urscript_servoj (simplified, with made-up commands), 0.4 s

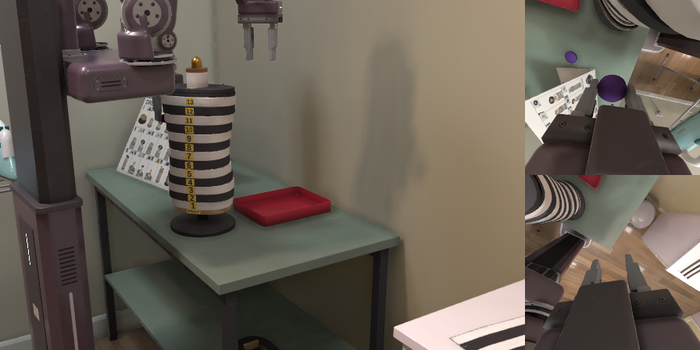R joints 23 -17 37 115 0 45 -61, 300 -290 1226, 0 0 -100, 61 -79 0, 45. L joints -6 24 41 123 1 -8 -87, 280 167 1014, 0 0 -100, -100 3 0, 51. Torso joints 905. Base. Camera -551 -1479 1366, 56 78 -28, 81 -59 -1
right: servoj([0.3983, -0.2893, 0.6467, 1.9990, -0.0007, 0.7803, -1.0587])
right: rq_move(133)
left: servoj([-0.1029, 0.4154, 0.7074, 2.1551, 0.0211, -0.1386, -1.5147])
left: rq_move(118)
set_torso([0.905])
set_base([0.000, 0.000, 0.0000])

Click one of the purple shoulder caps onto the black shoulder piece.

right: servoj([0.3996, -0.2911, 0.6467, 2.0004, 0.0005, 0.7793, -1.0609])
left: servoj([-0.1942, 0.0767, 0.4602, 2.3440, -0.0007, 0.2618, -1.3781])
left: rq_move(144)
